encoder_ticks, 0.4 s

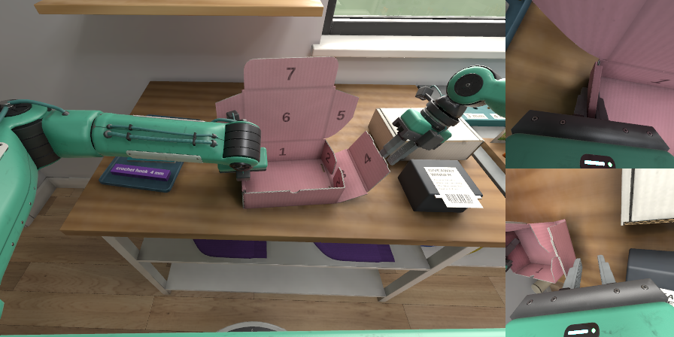R joints 111 68 -118 104 118 -68 24, 543 -344 82, -2 42 -91, 5 -91 -42, 30. L joints 84 22 -96 113 53 -87 96, 559 20 21, 47 3 -88, 5 -100 0, 9. Torso joints 506. Base. Head -1 49. Camera 132 -2 514, 66 -1 -75, -1 -100 0
3309,2822,705,3231,3391,1276,2324,30,3007,2303,952,3331,2655,1059,3146,9,506,0,0,2048,2040,2602

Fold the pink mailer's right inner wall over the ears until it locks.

3288,2818,719,3241,3408,1312,2322,46,3001,2303,940,3336,2629,1066,3154,9,505,0,0,2048,2041,2602
